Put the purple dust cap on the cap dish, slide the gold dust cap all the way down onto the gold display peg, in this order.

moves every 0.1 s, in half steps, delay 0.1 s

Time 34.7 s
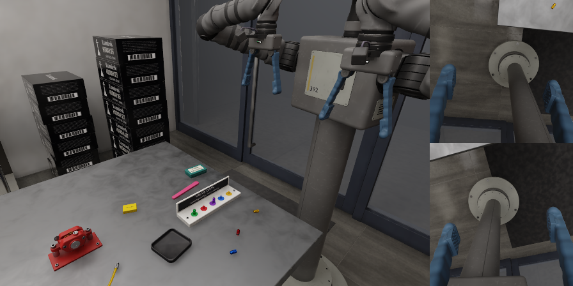C526 R538552461500600500437500578124e492506528 L580556388500600500437500578124e641517337

hold
L489506501
L472518503499502503460
L446534508497502504460
L422548510496504506460
L402560514495504507460
L388570514494506510460
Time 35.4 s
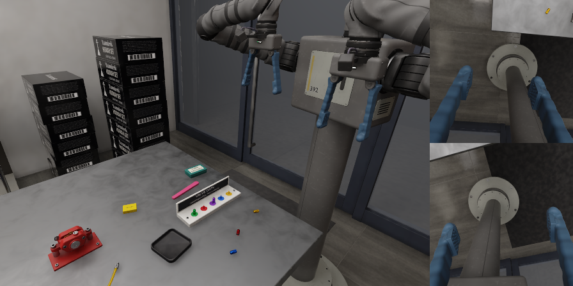C526 R538552461500600500437500578124e492506528 L573560389499600499438500578079e635518337

L380574516494506510460
L378576515495506512480
L376576516495504512500
L378576515493504513500
L378576517493506513500
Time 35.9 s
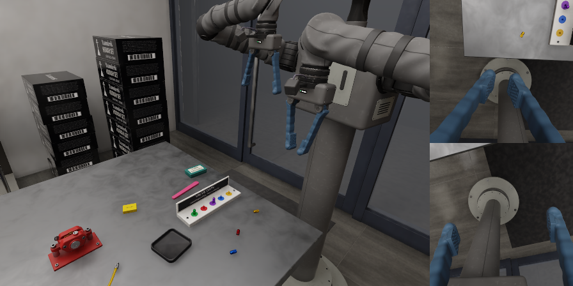C526 R538552461500600500437500578124e492506528 L549575392493600495441500581019e616524340

L378576517492506511500e413546536
L378574515493506513500
L378576515492506511500
L378576515493506513500
L378578515493506513500
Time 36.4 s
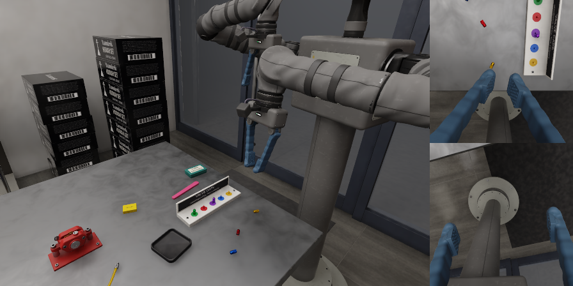C526 R538552461500600500437500578124e492506528 L524591395486599491444500583019e597532348

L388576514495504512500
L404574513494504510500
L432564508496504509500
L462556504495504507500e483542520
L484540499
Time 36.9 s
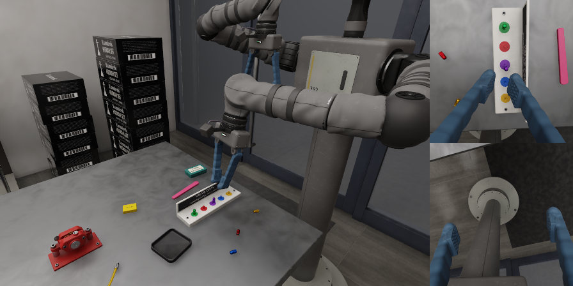C526 R538552461500600500437500578124e492506528 L503606398481597487447500585019e583541358

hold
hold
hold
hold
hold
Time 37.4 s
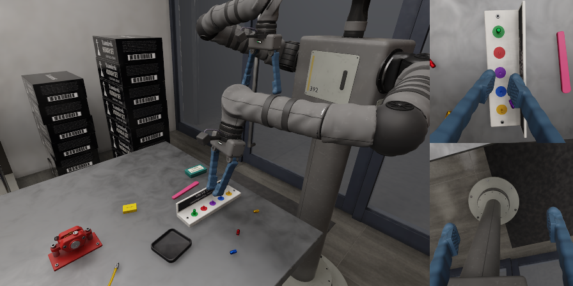C526 R538552461500600500437500578124e492506528 L501611398478597486447500585019e583545359

L500486500505488497503
L502474504508476494500
L508468512512466492500
L515476521512462489500
L523486528512462487500
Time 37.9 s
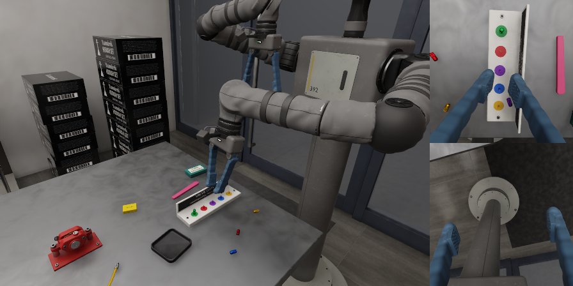C526 R538552461500600500437500578124e492506528 L501608399482598488439499579022e582543360

L525494532512458487500
L520498526512442494500
L512500514512422501500e497526508
L505500504510398506500
L501500502511380508500e500524504
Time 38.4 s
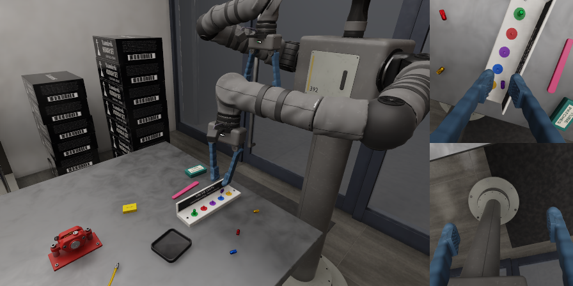C526 R538552461500600500437500578124e492506528 L505606404491599492415497552022e580544362

L500500500510368511500e499508503
L500500500511364512500e500498500
L500500500510374511500e500498500
L501500502509390509500e500498500
L508502512508416503500e495494503
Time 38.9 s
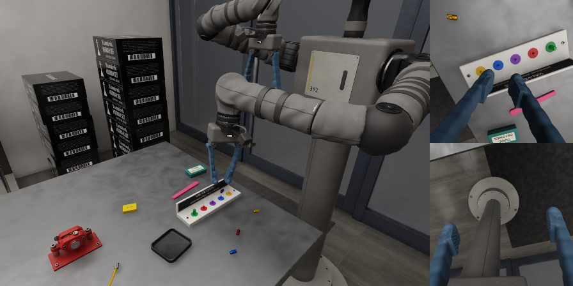C526 R538552461500600500437500578124e492506528 L505606404492599492407489465022e580547362

L517504525508438494500
L522510529508452489500
L521516528509458487500
L514524518507464487500
L509528509505470488500
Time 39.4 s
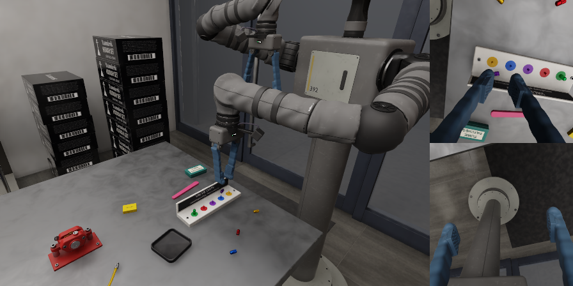C526 R538552461500600500437500578124e492506528 L508608408498600494434495425022e578547364

L502522504503480492500
hold
L500504500
hold
hold
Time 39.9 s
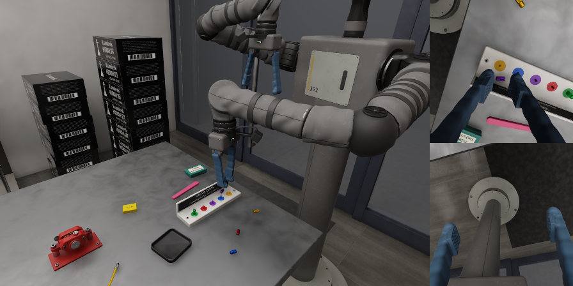C526 R538552461500600500437500578124e492506528 L509612410504600497445500416022e576550366

L500514500
L500528500
L500540500
L498540501
L498534501
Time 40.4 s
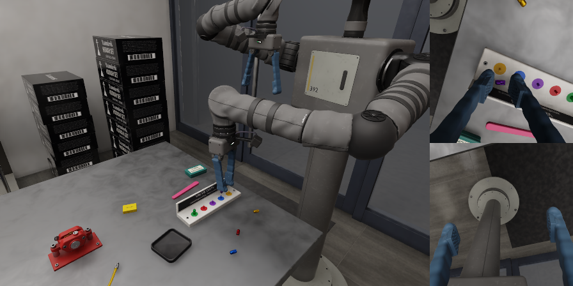C526 R538552461500600500437500578124e492506528 L509616409504600497445500416022e577552367

L501526502
L500518500
L501512502
L500506500
hold
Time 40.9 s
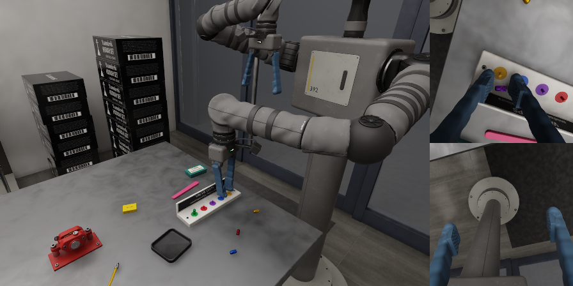C526 R538552461500600500437500578124e492506528 L509620410504600497445500416022e577555367

L500504500500500500490
hold
hold
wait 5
R498514483497512499460 L500496500
R496526466495526498460 L502490499
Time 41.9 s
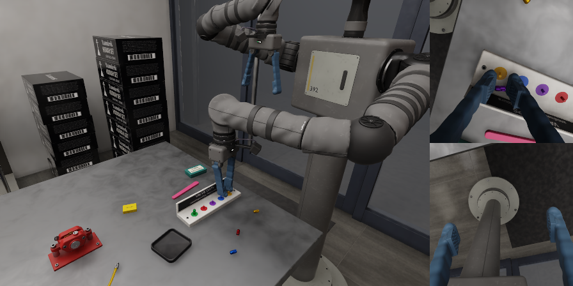C526 R538552461500600500437500578124e492506528 L509620410504600497445500416015e577555367

R496542448491538496460 L504476498
R494546440488544495460 L504464495500502500500
R495550437488548495460 L505454488498512501500
R494552436487550493460 L501450479496526502500
R493552434487550493460 L490462467495538503500e506466486
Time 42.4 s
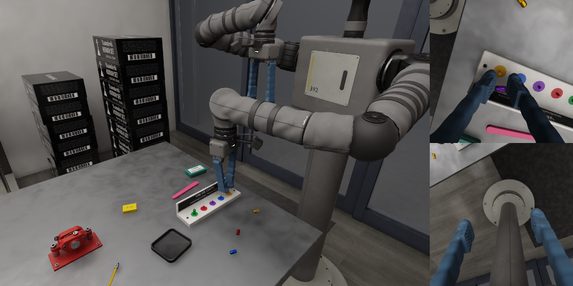C526 R537560452502600494458506591075e491513523 L510616409504600497444499417015e577551366

R493552434487548493477 L475476455495544503500
R493552434488548490500 L466492446493546504500
R494552436488548490500 L458498440493548504500
R497544445489542492500 L463500449493540504500
R498528465493526495500 L476500467495526503500
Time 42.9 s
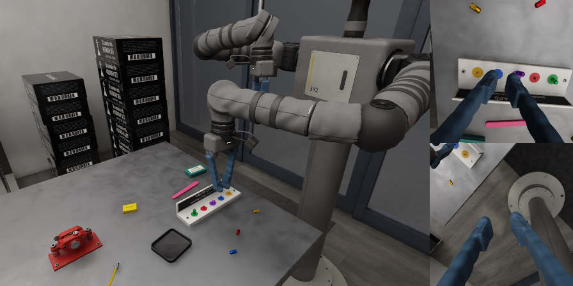C526 R536571438505599486493515599027e490525516 L505611400500600492422495438012e578545364

R498512483e501524493
hold
hold
L500502500500500500500
hold
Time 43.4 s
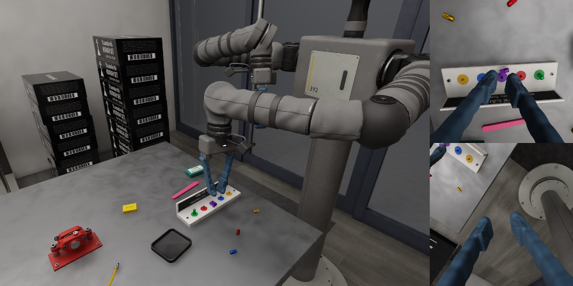C526 R536574433505598482504518598027e490530514 L502611396498599490415493447012e578543364

hold
L501500497495486491514
L504500494494474483500
L503502492490462476500
L503502489487460475500
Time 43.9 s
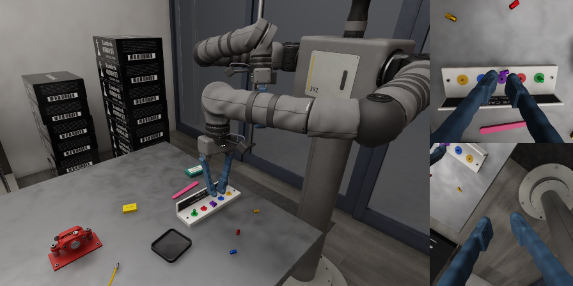C526 R536574433505598482504518598027e490530514 L502611395502599488418495443012e576543366

L503502489485458474500
L503502489483460475500
L504502491481460476500
L503502492482462478500
L502500495485474483500
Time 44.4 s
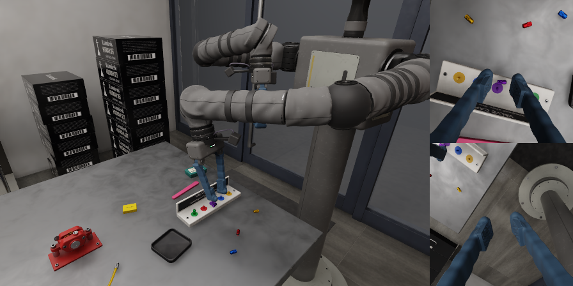C526 R536574433505598482504518598027e490530514 L503611393524595482438501422026e566539378

L501500497491486491500
hold
hold
hold
L499514498
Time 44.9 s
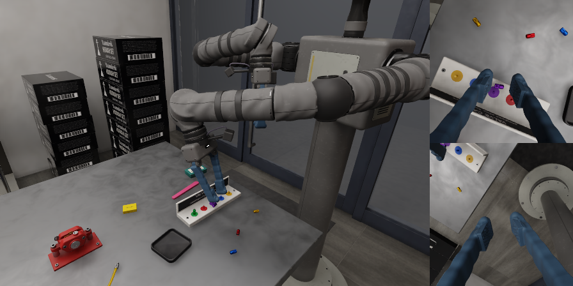C526 R536574433505598482504518598027e490530514 L504612393534592480448500415026e562538385

L499528498
L499538498
L500536500
L503530501
L500524500
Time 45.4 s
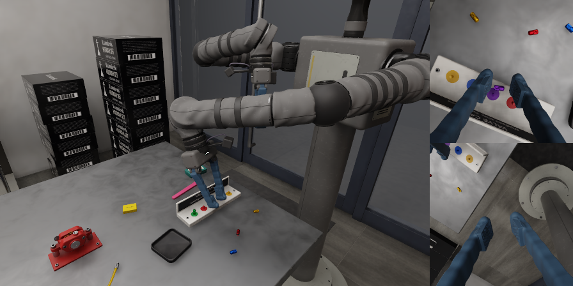C526 R536574434505598482504518598027e490530514 L503617392534592480448500415026e561541386

L500516500
L500510500
hold
L500506500500500500490
L500506500500500500490
L500506500500500500490
hold
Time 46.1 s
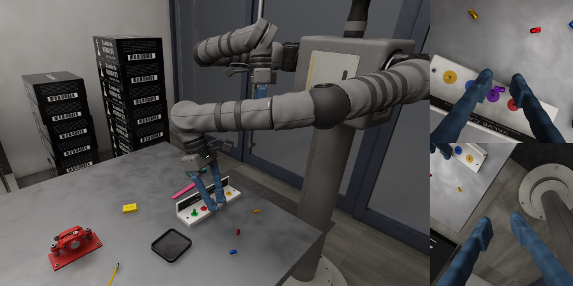C526 R536574434505598482504518598027e490530514 L503619392533592480448500415026e561543387

L500504500500500500495
hold
hold
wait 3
L503486496503506501500
L503472492503514501500
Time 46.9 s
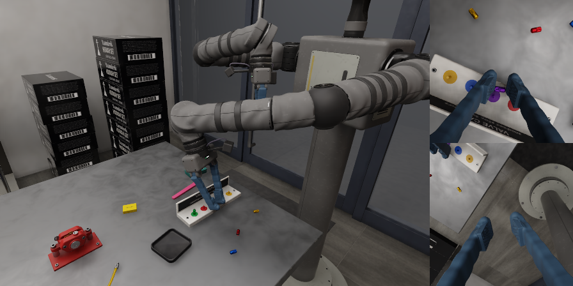C526 R536574434505598482504518598027e490530514 L503620393533592480448500415015e561543387

L494464480506526504500
L483470471507538505500
L470482459509546504500e511490481
L463490458507550505500
L459494456507550505500
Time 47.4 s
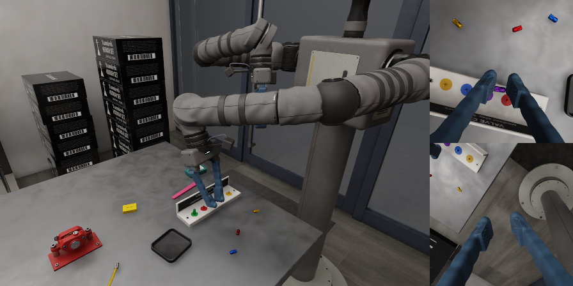C526 R536574433505598482504518598027e490530514 L501614388527594478432502426015e563539382

R499502498500502500500 L459496456505550506500
R500510487498510496500 L458496454503550505500
R497522472495520496500 L459496456503550505500
R496534457494530492500 L459496456500550504500
R494540449493538490500 L458496454500550504500
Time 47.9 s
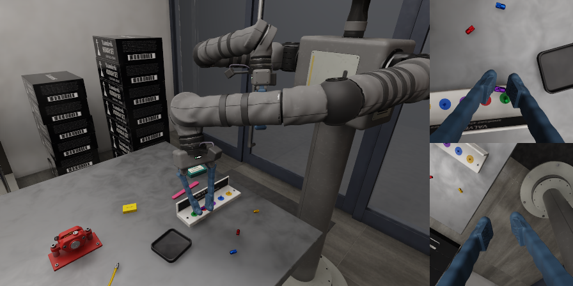C526 R535575432505598481509519598027e490531514 L493613379515595474411502455015e564538381

R496542444492540488500 L458496454500550504500
R496544444491542487500 L458498454497552504500
R494544445491542487500 L459498456497552504500
R494544445491542487500 L459498456495552503500
R493544443491540487500 L459498456493550504500
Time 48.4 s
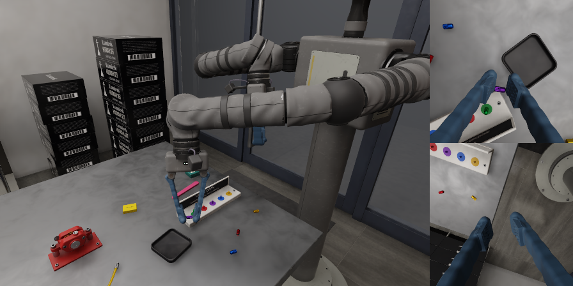C526 R534584421507596474537521590027e491542509 L485613370503595470400500490015e565538379

R496544444492540484500 L458500454492550502500
R495546442492540484500e519566479 L459504456492550502500
R496544444492540484500e521566480 L464508460490550503500
R496540448493536486500 L475520472490544503500
R496534457494530488500 L486528485489538501500
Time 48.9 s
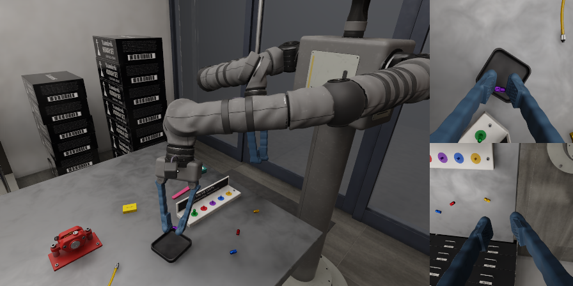C526 R533593409509594467564520574027e494554504 L476613361490594467404499526015e565539379

R497522472495520491500 L494526496494526501500
L498516501
R500502496
hold
hold
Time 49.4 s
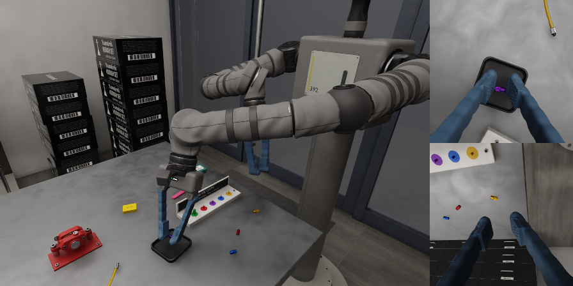C526 R533598403510592463575518564027e497560502 L475617359483592465410500543015e567541376

L501510502
L500520504
L500526504
L501524502
L500518500
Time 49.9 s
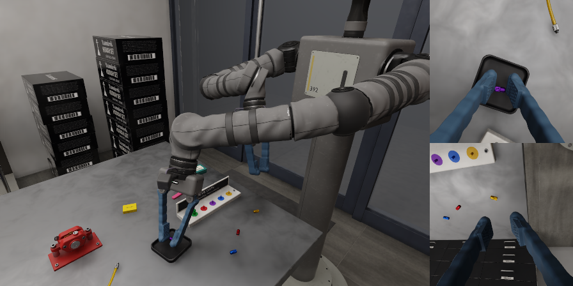C526 R533598403510592463575518564027e497560502 L475620359483592465410500543015e567542377

L500512500500500500510
L500506500500500500508
L500502500
hold
hold
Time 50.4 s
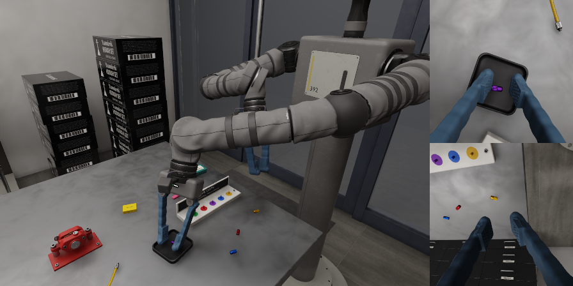C526 R533598403510592463575518564027e497560502 L475622360483592465410500543025e567544377

hold
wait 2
L500482500
L502462499502502499500e505484488
L510440502513506500500
L524434508526512498500
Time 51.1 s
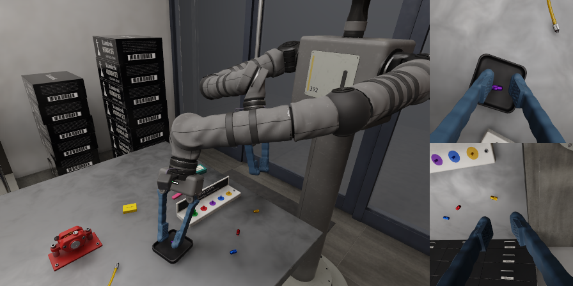C526 R533598403510592463575518564027e497560502 L475618359483592466410500543023e567543376

L547442512538516499500
L568454519542518499500
L583466523545518500500
R501502497500502500500 L591470523544518502500
R498510487498510496500 L591472525544520502500
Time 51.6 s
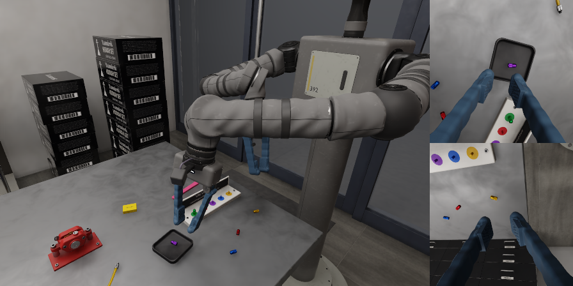C526 R533598403510592463575518564027e497560502 L486608362481598492415488552023e579538361

R498520474498518492500 L591474525544520502500
R495532460495528487500 L591476525547520503500
R495538451494532483500 L591476525547518503500
R496542448493536481500 L593476524546518506500
R497544450494536480500 L591478523544518507500
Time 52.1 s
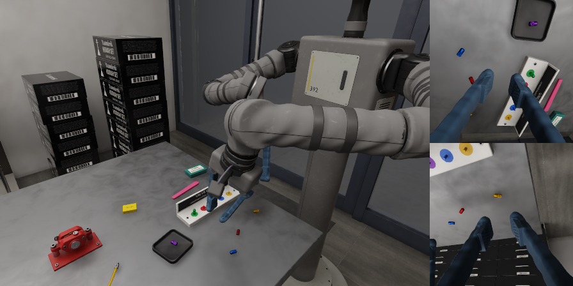C526 R532603397511590459585513551027e499565500 L505603367479595524423469556023e600540347

R497548459494536480500 L581480522539516507500
R497550468495534482500e521542501 L565482518532514506500
R497548481495530485500e514536511 L542488512522510504500
R497538490496522488500
R501526497496514493500
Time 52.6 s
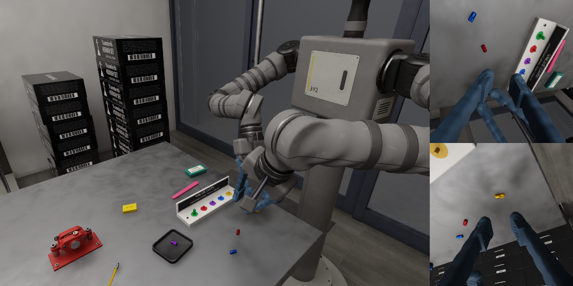C526 R532612389512587453596502529027e504575499 L519599371478586547431452554023e616544340

hold
hold
hold
hold
R500514500500496500500
R500528500500494500500
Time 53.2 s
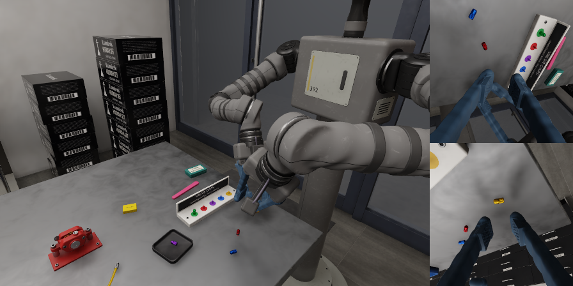C526 R532615389512587451597500525027e505578500 L519599371478585548431452554023e617545340

R501538502
R501536502
R501530502
R500522500
R500514500
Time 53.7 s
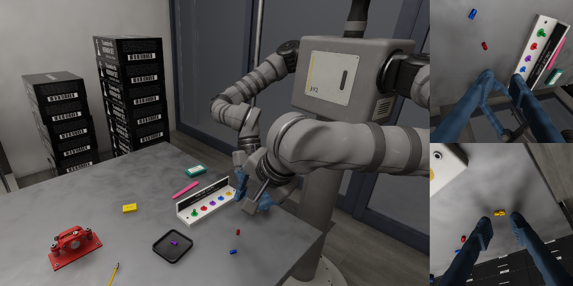C526 R532621389513587452596500527027e507580501 L519599371478585548431452554023e617545340

R500508500
hold
R500504500500500500486
hold
hold
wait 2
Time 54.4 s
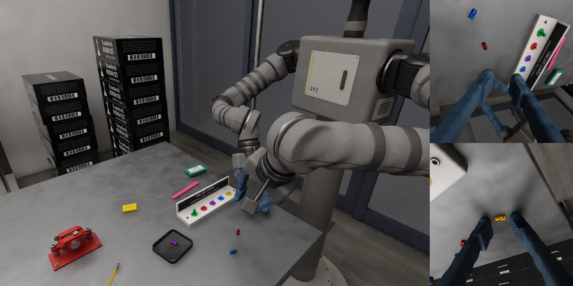C526 R532622389514587452596500527025e507581502 L519599371478585548431452554023e617545340

R497502499
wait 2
R500482500497498499500
R500460500491494500500
R499428498479488504500
R497412499469484505500e488500538
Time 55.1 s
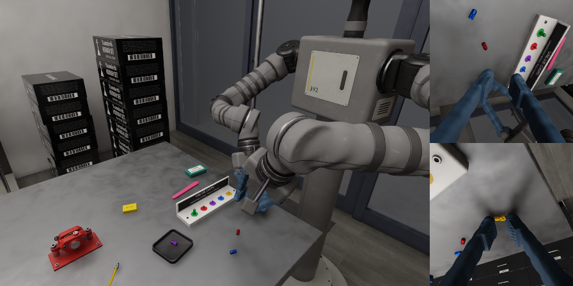C526 R532620389514586451596500528015e507581502 L519599371478585548431452554023e617545340

R483406497462480508500e489506548
R463412499459478508500
R439424495457478508500
R428438496457478513500
R442458496464466530500
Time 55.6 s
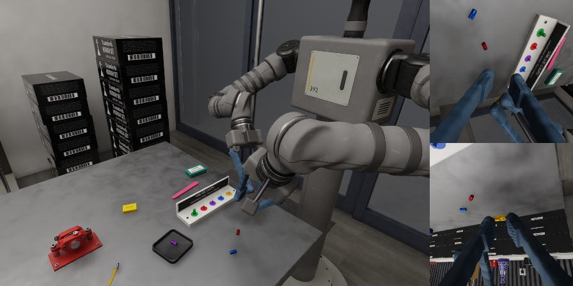C526 R527603389518572433591514539015e504581511 L519599371478585548431452554023e617545340

R468478498470452551500
R488492499473434574500
R496500500474424590500 L498500501502500499495
R498500501472416600500 L485500505503498496500
R500500500473416601500e475452508 L466502508504494495500
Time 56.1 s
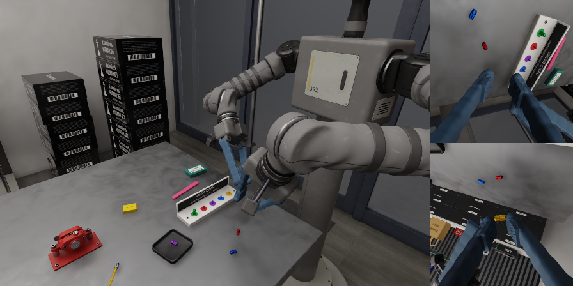C526 R520597388520563425559554560015e500577518 L519599371478585548431452554023e617545340

R500500500476420593500e478458505 L444502513508490494500
R494498501477432582500 L426504518510488493500
R468486498472450559500 L420506523512486492500
R443478498465468538500 L423508530512486492500
R436494497460480523500 L449514537510486493500
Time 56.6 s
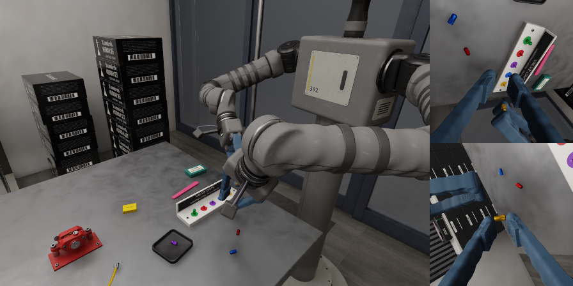C526 R518597388520561424481579558015e496569520 L508599374479583552425452547018e605546345

R449520497461486516500 L476518541508490494500
R470538499466490513500 L497518538506492495500
R485540501473494509500 L503514528
R494528501 L504508516502496499500
hold
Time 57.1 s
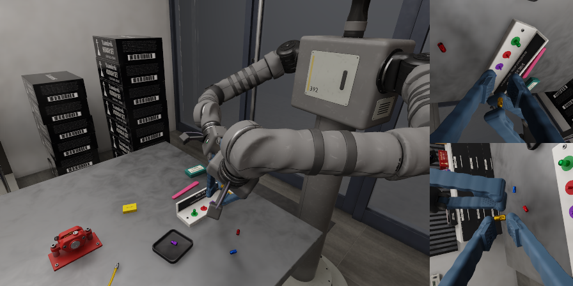C526 R509600388523544413464587534015e499577528 L502602381480581555420454538018e599549348

L501502502
R502502499
hold
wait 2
L504498507
L507496514
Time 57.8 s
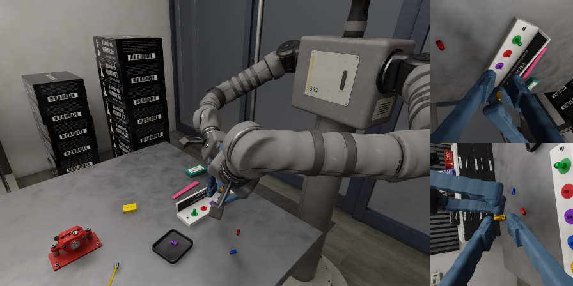C526 R509602388522541412464588531015e501579529 L502603382479581555420454537018e599549348

L510496520
L510496520
L506498517
L506498512
L504498507
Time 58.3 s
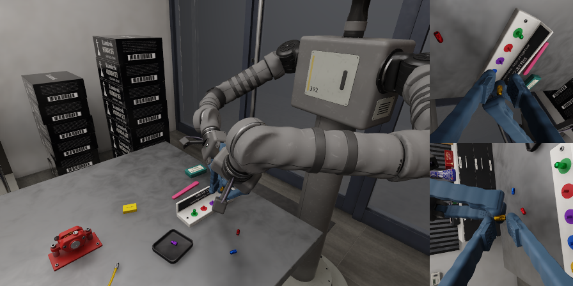C526 R509602388522541412464588531015e501579529 L504602385479581555420454537018e601550347

L502498504
hold
L501500502500500500488
hold
L500500500
hold
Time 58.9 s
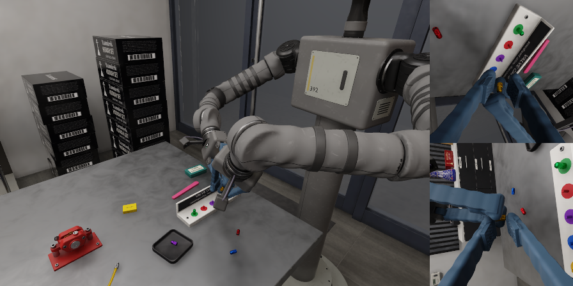C526 R509602388522541412464588531015e501579529 L504602387479581555420454537018e602550347

hold
hold
hold
hold
R500500500500500500507
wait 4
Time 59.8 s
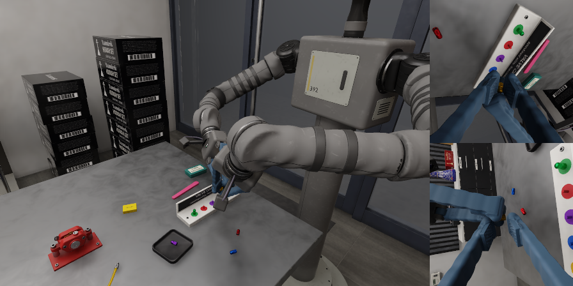C526 R509602388522541412464588531023e501579529 L504602386479581555420454538007e602550347

R500500500
R506498512 L498502496
R518496531 L495502489
R525486562 L495504494496502497500
R521472590 L501508511491504491500
R512454611 L509514536484508486500
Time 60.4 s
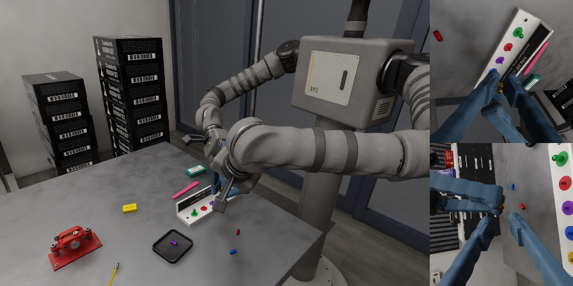C526 R511601392522541412464588532022e501579533 L504602385479581555420454538007e601549347

R503444624 L517518554478512480500
R496436628 L521520568472514476500e449478528
R492432630 L526522577470516473500e436474537
R491430628 L526526581469516471500
R490430626 L526528577469516471500
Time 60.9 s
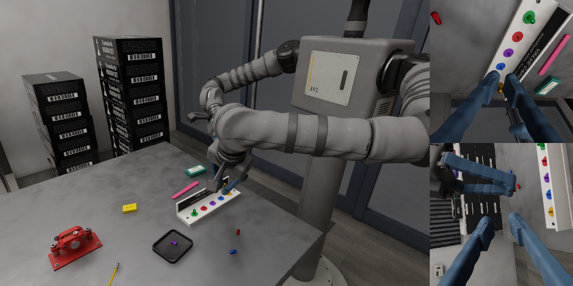C526 R512590417521541411464588532022e501571558 L507606396495590543418471550007e592545352

R492438612 L520534562473516473500
R493450591 L515540537477514476500
R495466561 L506542517484510481500
R496480531 L502536504489506488500
L500526500
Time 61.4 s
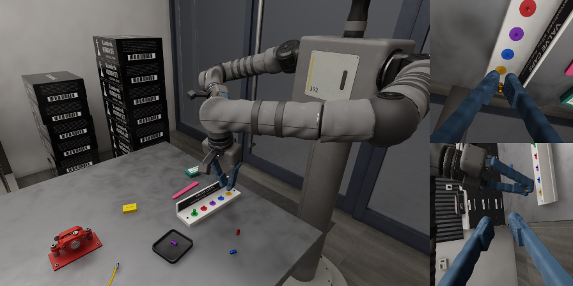C526 R510578438522541411463588532022e507559579 L511613407515595525421496561007e579541362

hold
R500500500
hold
hold
L501502502498500501500
L501504502496500502500
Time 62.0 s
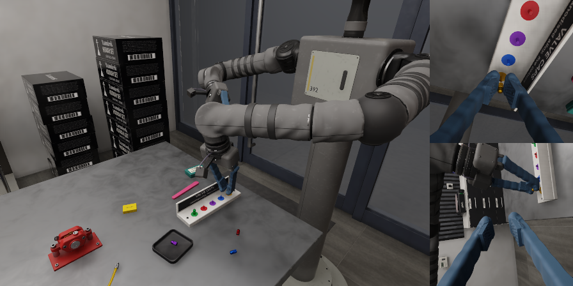C526 R510577440522541412464588531022e507559580 L511616407518596523422500562007e577542364

L501508502
L500508500
L500508500
hold
hold
